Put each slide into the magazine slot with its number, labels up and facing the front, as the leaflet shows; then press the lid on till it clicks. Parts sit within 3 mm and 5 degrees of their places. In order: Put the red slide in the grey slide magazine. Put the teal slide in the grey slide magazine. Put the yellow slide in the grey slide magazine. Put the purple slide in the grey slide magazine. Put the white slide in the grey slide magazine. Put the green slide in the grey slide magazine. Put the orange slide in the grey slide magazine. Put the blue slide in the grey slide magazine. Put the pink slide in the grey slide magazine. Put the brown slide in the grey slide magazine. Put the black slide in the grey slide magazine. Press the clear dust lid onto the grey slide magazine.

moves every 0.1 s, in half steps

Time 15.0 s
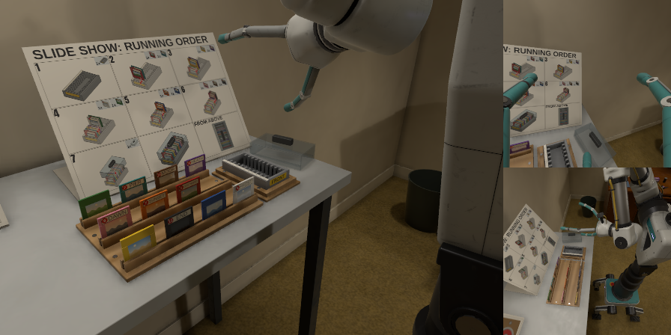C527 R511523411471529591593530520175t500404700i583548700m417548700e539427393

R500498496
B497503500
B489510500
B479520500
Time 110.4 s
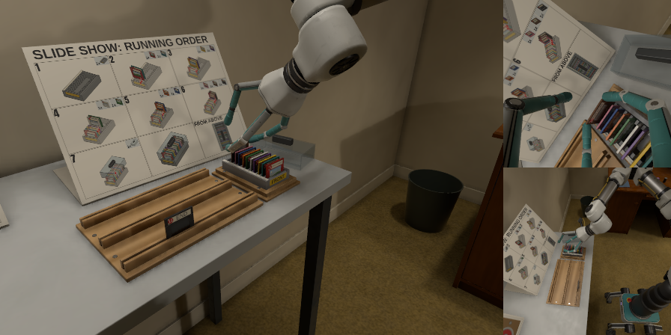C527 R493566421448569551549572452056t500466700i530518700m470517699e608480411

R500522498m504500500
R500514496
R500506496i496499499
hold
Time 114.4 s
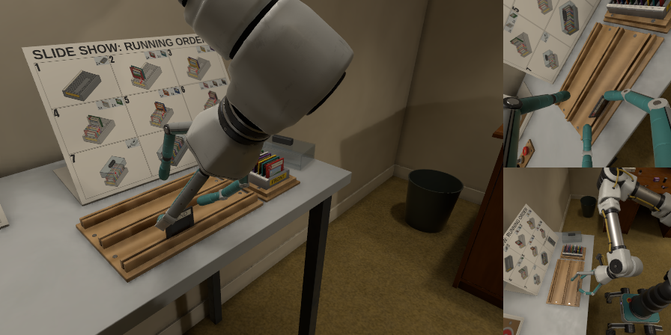C527 R473565359452573548552568448063t500462700i533519699m467519699e546472393

R483520515
R492522506
R496520500
R498514498
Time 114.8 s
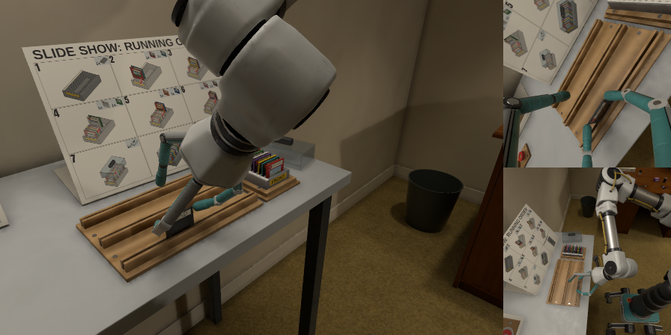C527 R472569360452573548552568448063t500462700i533519699m467519699e546475394

hold
hold
Rt500503500i498498500m502499500
Ri497498500m503498500
Rt500507499i491495499m508495499
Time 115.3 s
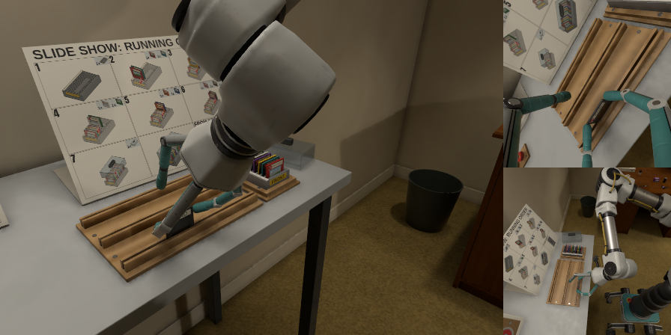C527 R472570360452573548552568448059t500464700i531518699m468518699e546475394

Rt500501500i499500500m500500501
Rt500504499i495497499m505498499
Rt500498500i500501500m501501500
Rt500499500
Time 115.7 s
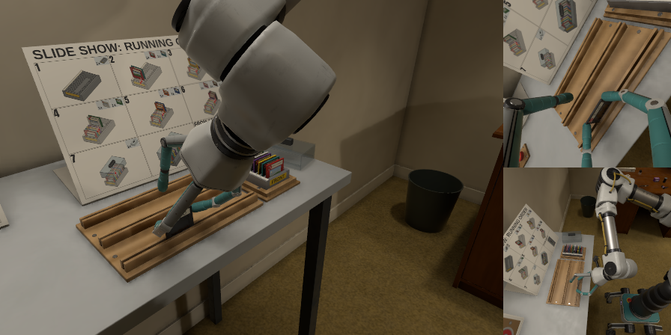C527 R472570360452573548552568448054t500468699i530516699m470517699e546475394

Rm501500500
Ri499501500
Rm502500500
R500494498
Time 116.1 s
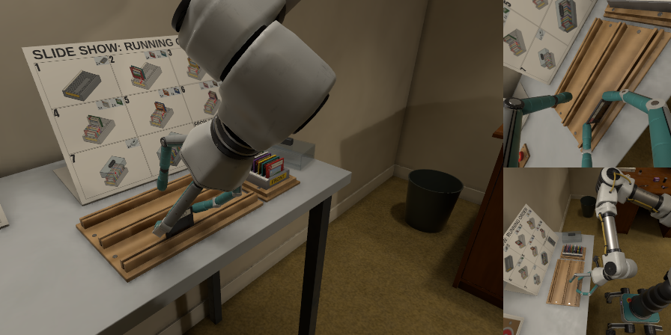C527 R472570360452573548552568448057t500466699i531518700m469517699e546475394

R500472498e512478500
R500444498
R504414508i498500500m502499500
R509402526
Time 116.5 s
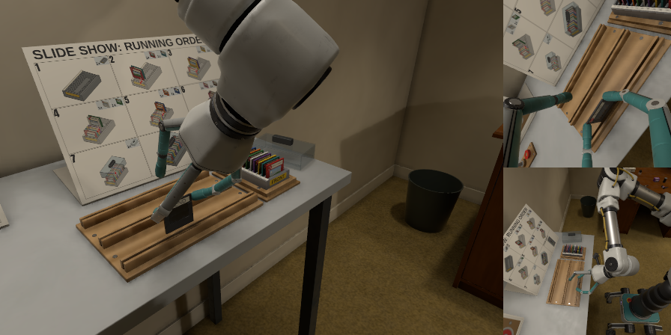C527 R472562361452573548552568448057t500466699i531518700m470518700e549470394

R520424563e595466539
R531456595m503499500e616486552
R538484617e628504556
R540494625i497499499e634518554
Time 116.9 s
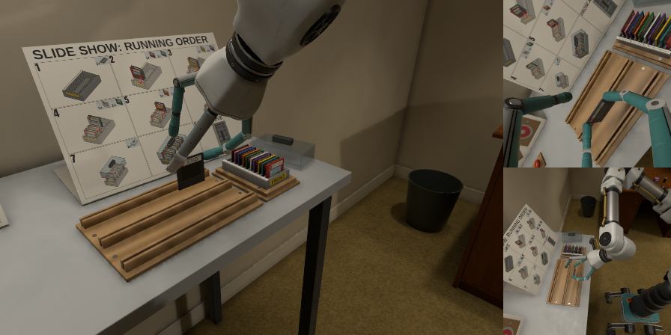C527 R475552373452573548552568448056t500466699i531518700m470517700e567466402

R540496625e633526546
R538496625502500502500e629528536
R540498625i497499500e625532528
R538496625e619532520
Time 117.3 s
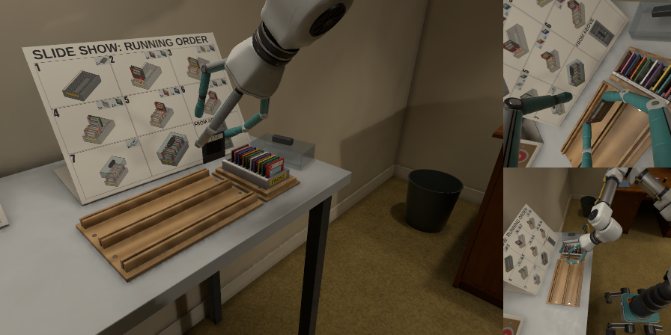C527 R483552398451573548551568448056t500466699i530517699m470517700e589470409

R538496623m503500499e612534514
R536500617e598532507
R531516591
R524534559i496499499
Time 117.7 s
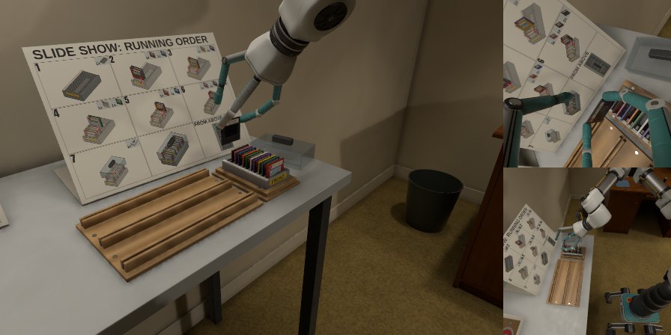C527 R490553419451573548551569448056t500466699i530517700m470517699e607475410

R513548524
R506548506
R502534496
hold
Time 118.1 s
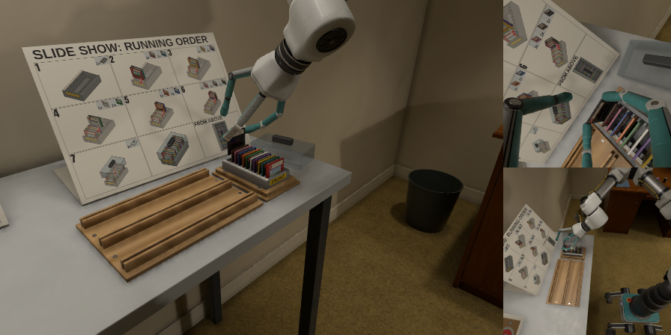C527 R491561423451573548551569449056t500466699i530517699m470517699e608480411

hold
hold
R500502496
R500506496502498500500
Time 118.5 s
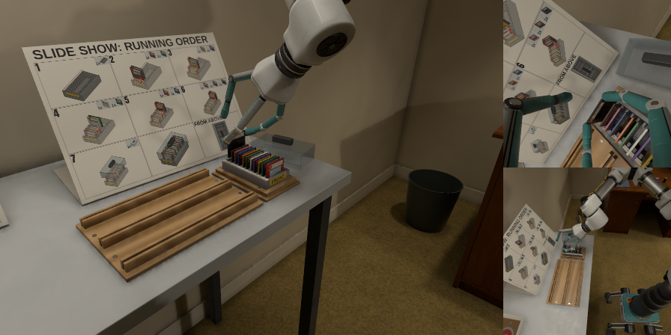C527 R492562423451573548551569449056t500466699i530517699m470517699e608480412

R500512496
R500514496
R500518498m504500500
R500520498i497499500e500508502
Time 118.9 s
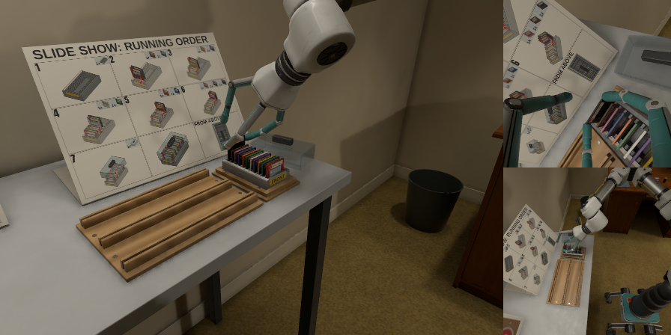C527 R491565423450572548552569450056t500466699i530517699m470517699e607482412

R500524498e496506502
R500522498m504499499
R500514496i496500500
R500506496
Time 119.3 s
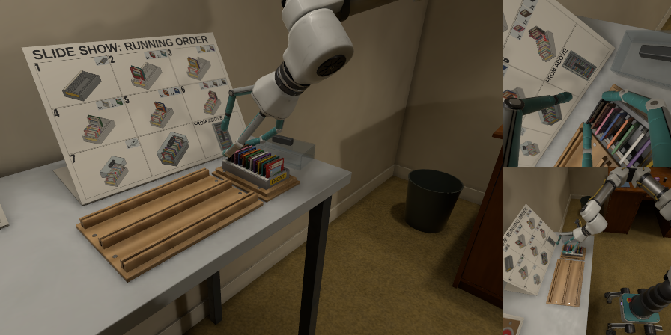C527 R491569423450572548552569450056t500466699i530517700m470517700e606482412

hold
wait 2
Ri496499499
Rt500496500i499501499m500501500
Ri500502499m499501500
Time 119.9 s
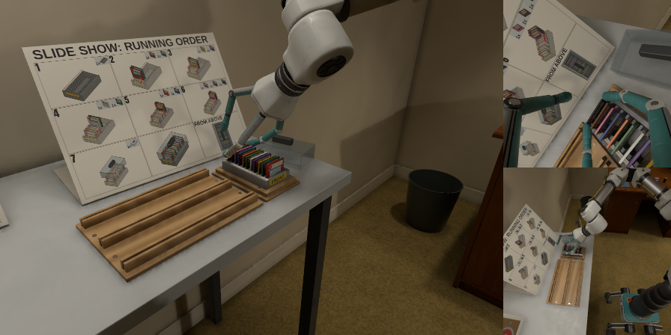C527 R491569423450572548552569450058t500464699i530518700m470518699e606483412

Ri501502499m499501500
Rm499501499
Ri501501500m499501500
Ri502500500m498501500
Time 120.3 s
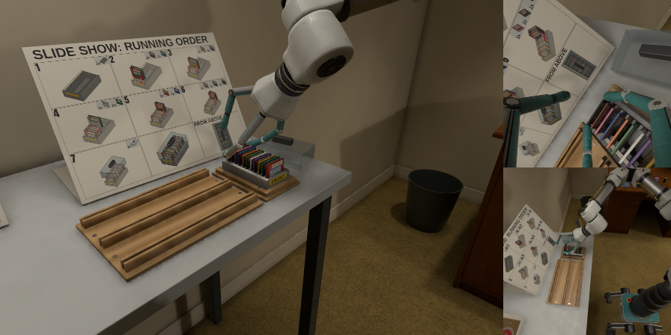C527 R491569423450572548552569450061t500462699i531519699m468519699e606483412

hold
hold
hold
hold
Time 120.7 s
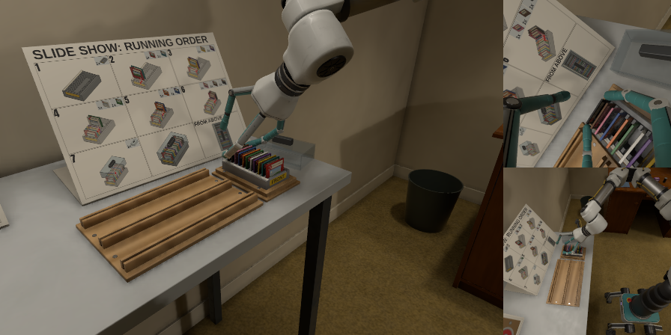C527 R491569423450572548552569450063t500462699i533519699m467519699e606483412

R500472498
R502450498502496496500t500496500i503502500m497501500
R510436502511476480500t500491500i508504500m492504500
R520442507521452461500t500486500i512507500m488507500
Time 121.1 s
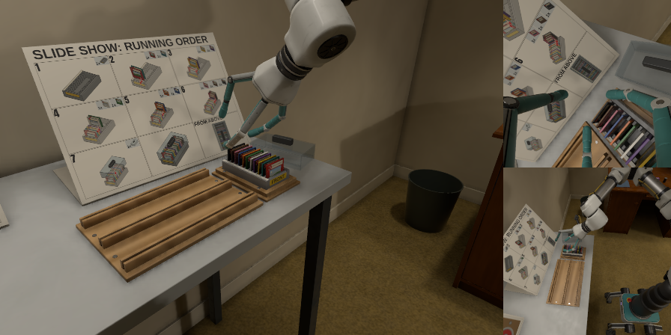C527 R492563423451573548556568453070t500458699i536521699m464521699e608480411

R528458513528434447500t500484500i514508500m486508500e530462487
R532474513528424443500t500485500i514508500m486508500e524468487
R532486513528420443500e524488493
R530492513526418443500e524514501
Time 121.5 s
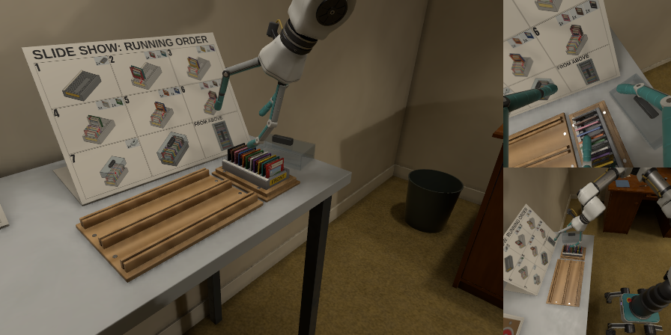C527 R498558425459582540589545501110t500439699i553531699m447531699e613474409

R532494515524414445500e520514501
R532496513522412447500
R532496513520410451500
R532496513518410453500
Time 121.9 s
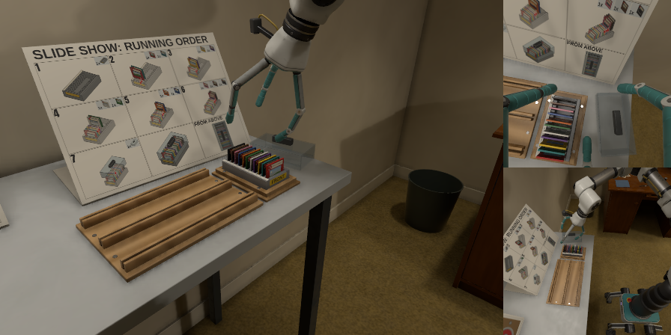C527 R505558427467589531584513553111t500438699i554531699m446531699e615476409

R530496515515408454500
R530496513513406456500
R530496513511404458500e502500500
R532496513509404460500
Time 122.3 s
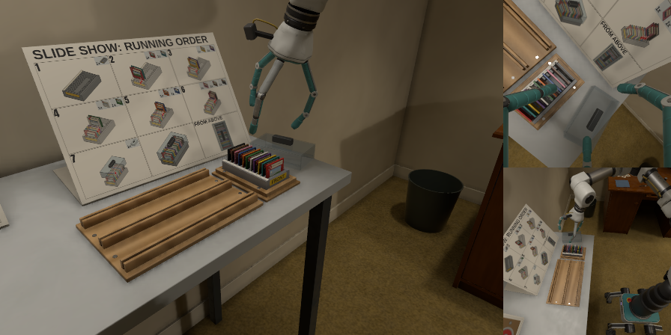C527 R511558430477595522542490590111t500438699i554531699m446531699e616476409

R532494513507402462500
R530494513503402464500
R530496515501400468500
R532498515497400470500e492508504
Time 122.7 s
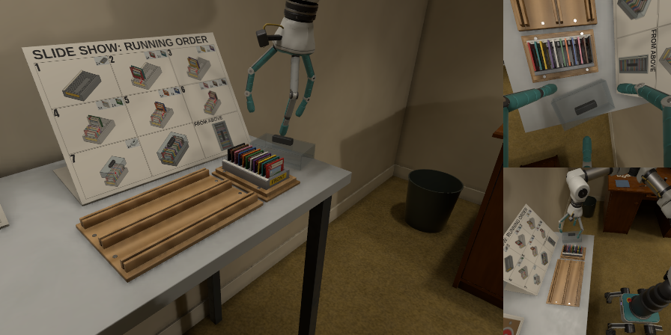C527 R516558432485598514489485598111t500438699i554531699m446531699e614477410

R532498513495400474500e488506504
R532500513493400476500e484504503
R530512513493402478500
R526524513491412482500
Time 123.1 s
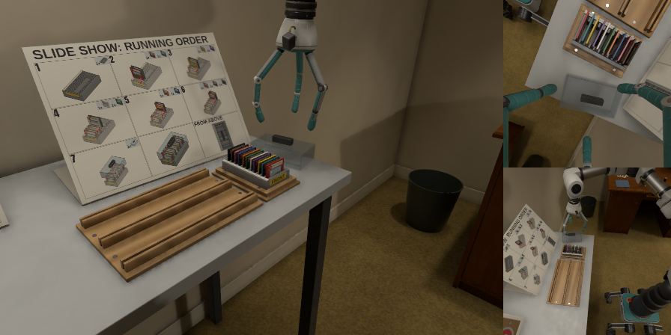C527 R523560434496600503428495570111t500438699i554531699m446531699e612478410

R518536507492438488500
R510540502496466494500
R504530498
hold
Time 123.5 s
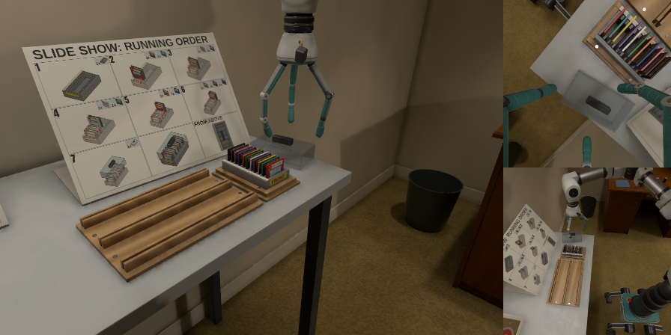C527 R525566435500600500415500553111t500438699i554531699m446531699e610481411

hold
R500498496500500500500
hold
R500500496
R498514494500502500500
R498530492500504500500
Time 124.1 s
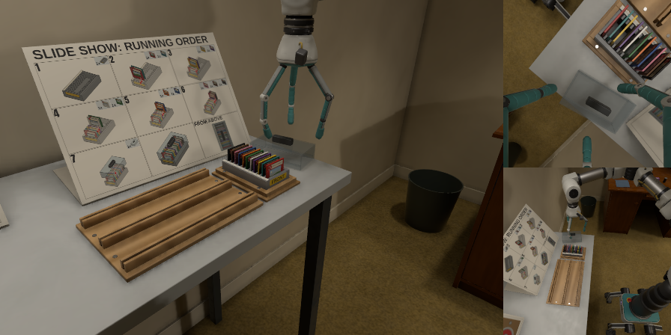C527 R525567435500600500415500553111t500438699i554531699m446531699e610481412

R498540492500504500500
R500540496e500530506
R500538496502502500500e500530506
R500534496
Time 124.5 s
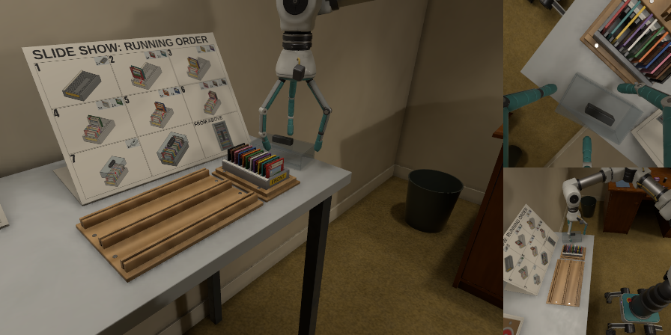C527 R524575434500600500416500555111t500438699i554531699m446531699e609485412

R500522496
hold
hold
Rt500503500i497498500m503498500
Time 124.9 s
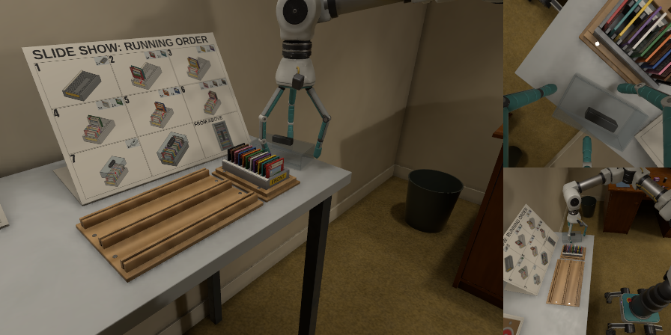C527 R524578434500600500417500555111t500438699i554531699m446531699e609487413

Rt500506500i495497500m505497500
Ri495497500
Rt500506500i495497500m505497500
Rt500505500i495497500m505497500
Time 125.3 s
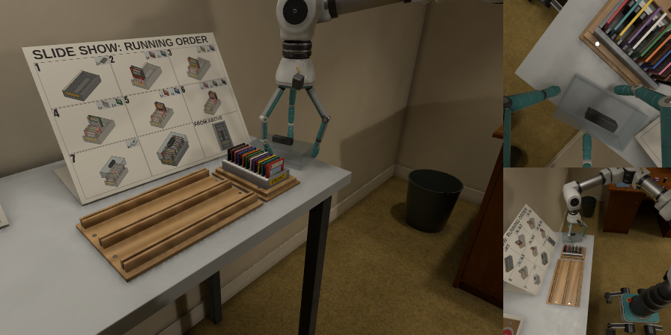C527 R524578434500600500416500555096t500446699i548527699m452527699e609487413

Rt500505500i495497500
Rt500505500i495497500m505498500
Rt500505500i495498500m504498500
Rt500505500i495498500m504498500
Rt500501500i500500501m500500501
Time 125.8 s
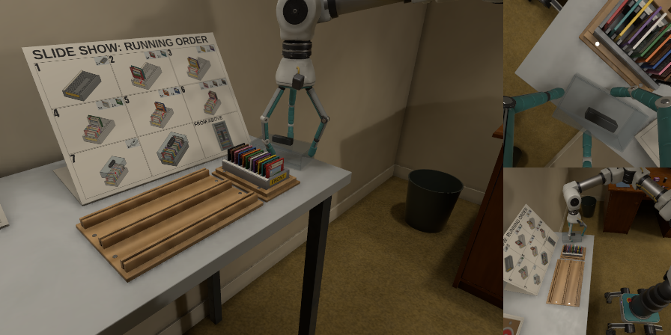C527 R524578434500600500416500555087t500452699i543525700m456526700e609487413

Rt500508499i490494499m510494499
Rt500516498i479488497m521488497
Rt500522496i471483494m530483494
Rt500521497
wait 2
R500472498t500519497i472485494
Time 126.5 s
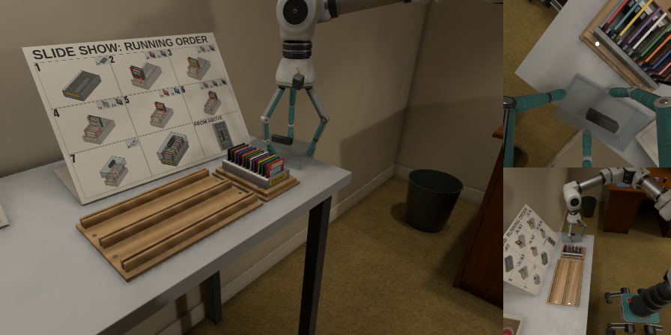C527 R524578434500600500417500555081t500455699i542524699m458524699e609487413

R500446496
R496412494
R493398484500502500500
R475410457500508500500t500514498i470487494m530488494
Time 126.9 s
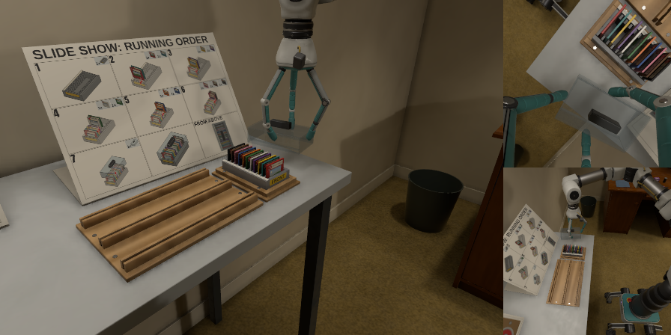C527 R524568434500600500417500555078t500459698i541522699m458522699e610483412

R458436427500514500500e470470497
R443466402500520500500e460470497
R437482394500522500500i469489494m531488494
R441496398500520500500
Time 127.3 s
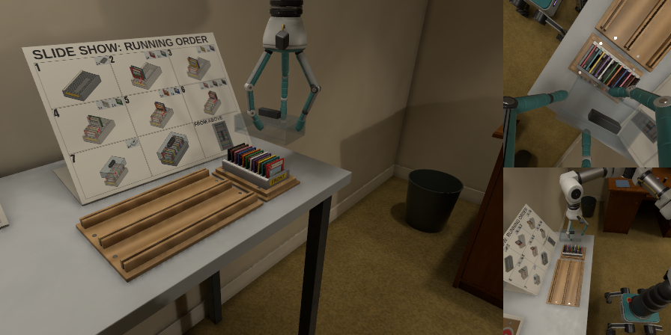C527 R515558420500600500423500564078t500459698i541522699m458523699e604478411

R447502410498518500500m532489494
R464518435498514500500
R479534459i469489494m531490494
R493544482i470490494m531490494
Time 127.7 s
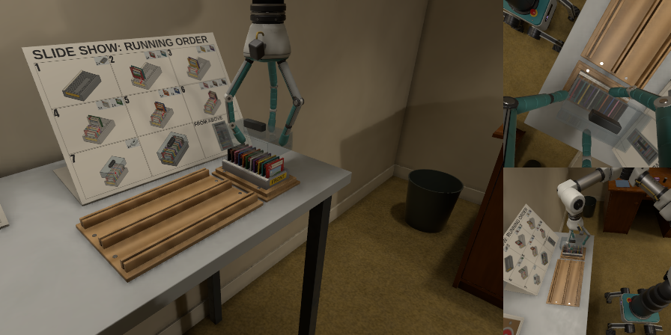C527 R508561407501600500429501570078t500459698i541523699m458523699e596477411

R498544494i469491494
R500528496
Ri469491495m531491495
R500500498
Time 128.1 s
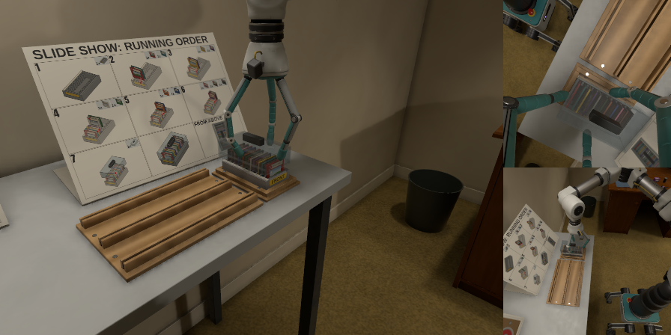C527 R508567407500600499429501570078t500460698i541524699m458524699e595480412

hold
Rt500511499i468490494m532490494
hold
R502498496500500502500
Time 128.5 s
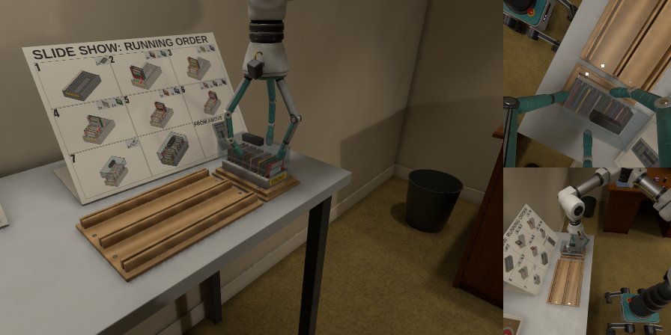C527 R508567407500600499429501570078t500461698i542524699m458525699e595480412

R504498498t500510498i468491494m531490494
R504500498498500504500
R506500500496500504500
R506502498t500508499i468491494m532491494
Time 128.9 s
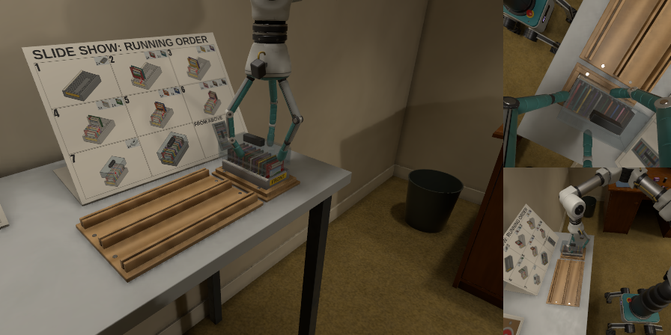C527 R508568407498600498429500570078t500461698i541525699m458526699e597481412

R506502498496502502500
R504502496
R502502494i468492494e504500500
R500502492t500507499m532492494
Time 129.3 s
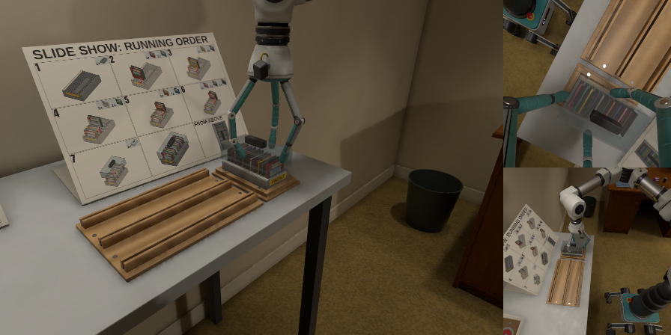C527 R509569407498600496430501571078t500461698i541525699m458526699e598481412

R500500488
R500500488m533492494
R500500492502500500500
R500502494504500500500t500506500i467492494
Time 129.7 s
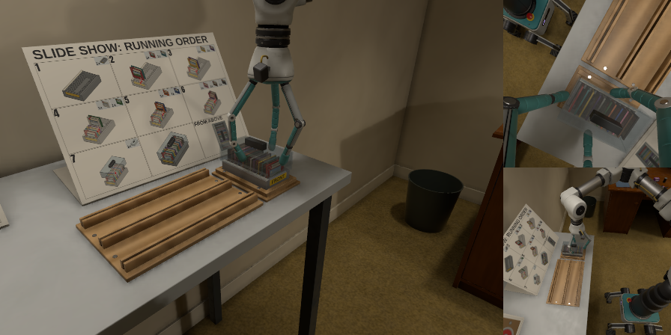C527 R509569406498600496430501571078t500461698i541525699m458526699e598481412

R500502494m533492494
R500504494506500500500
R500504494506500498500
R500504494506500498500
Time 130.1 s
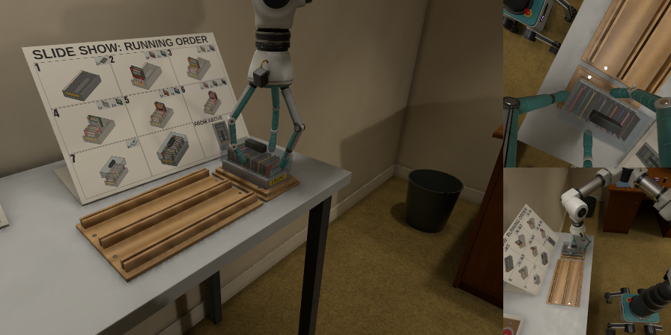C527 R509570405498600499430499571078t500461699i541525699m458526699e598481412

R500504494506500498500
R500506496
R500506496
R500510498
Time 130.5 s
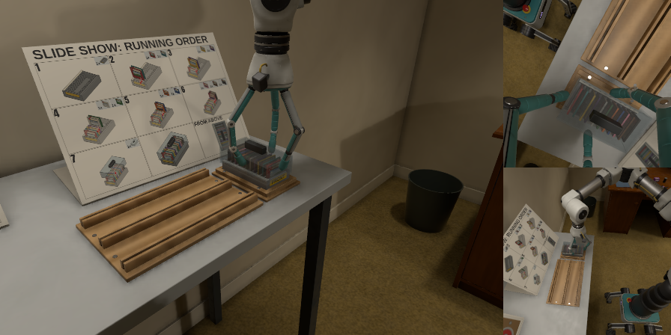C527 R509571405498600502429497571078t500461699i541525699m458526699e596480412

R500516500
R500520500
R500524500500500500500
hold
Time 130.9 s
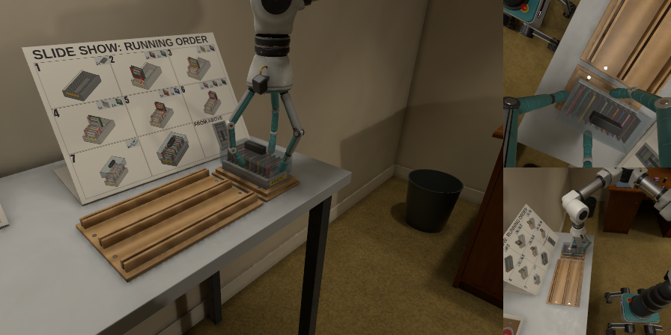C527 R508572405498600503430496571078t500461699i541525699m457526699e596481412

Rt500514497i474483495m528483495
hold
hold
R502516500
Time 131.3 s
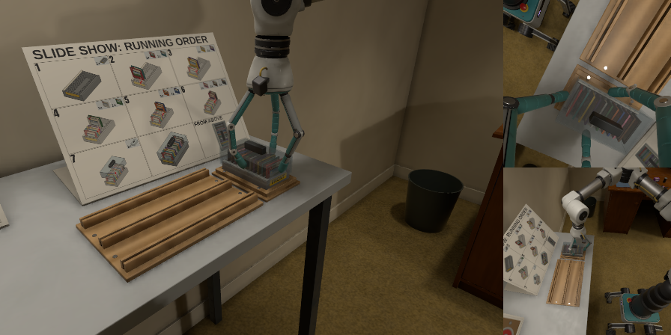C527 R508572405498600503429497571076t500461698i541521698m457523698e596481412

R502514500m528486496
R502502500
R502490500t500510499i480490498m521489498
R502488498t500504500i493497500m507496500
R502490498t500499500i500501500m499500500
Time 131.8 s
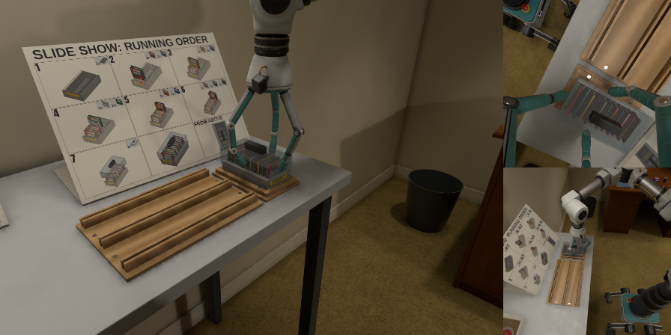C527 R509572406498600502429497571077t500460698i542521699m457523699e597481412

Ri500501500m499501500
Rt500499499i501501499m498501499
Rt500498500i501501500
Rt500492500i504503500m496503500
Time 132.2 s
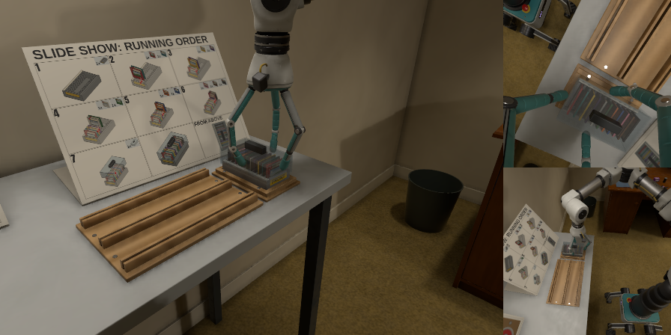C527 R509571406498600502429497571082t500458698i544523699m455524698e597481412

Rt500486501i508506501m492506501
Rt500488501i506505500m494505501
Rt500493501i502503500m498502500
Rm502500500
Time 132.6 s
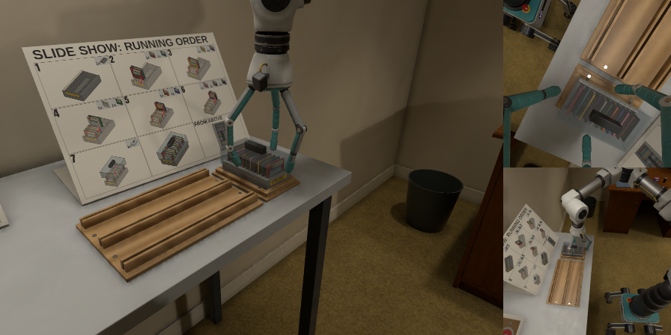C527 R509571406498600502429497571102t500444699i550529699m450529699e597481412

hold
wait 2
R500470496
R498442496498500502500e510476494
R492408490492500508500e522478495
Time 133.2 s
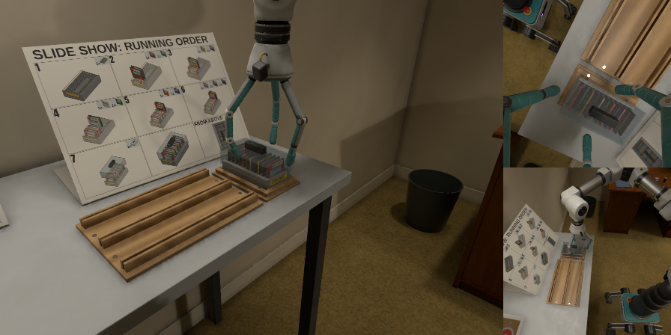C527 R508565405497600501430497571101t500444699i550529699m450529699e597479412

R487392484481500515500e538482495
R479394475471498525500
R473408471463498531500
R473428471463498531500
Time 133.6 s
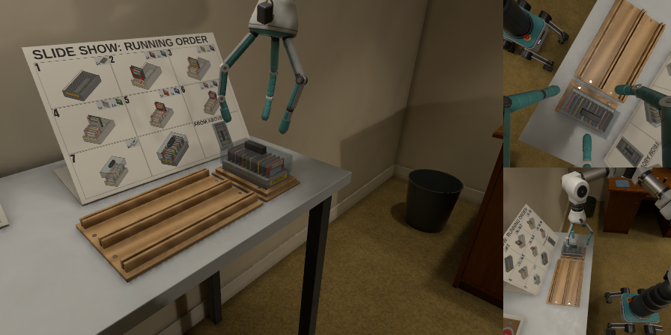C527 R504548400483597484429499571101t500444699i550529699m450529699e604477411

R477446477469500525500
R486466486481500517500
hold
R498494494
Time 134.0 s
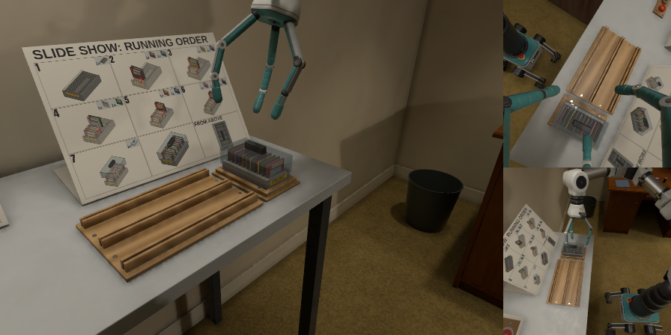C527 R501542398473593474429500571101t500444699i550529699m450529699e609481412

hold
hold
hold
hold
R500498496
hold
hold
R500498496
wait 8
R502498496
hold
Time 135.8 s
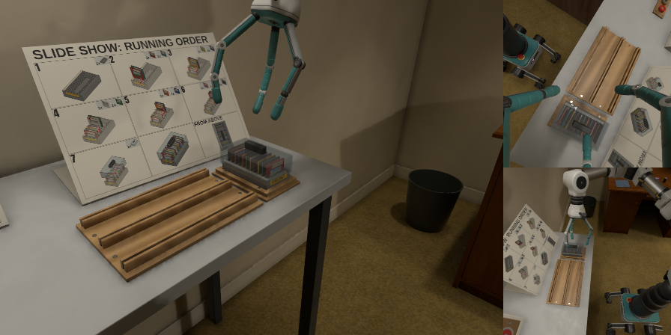C527 R501542397473593474429500571101t500444699i550529699m450529699e609481412

done
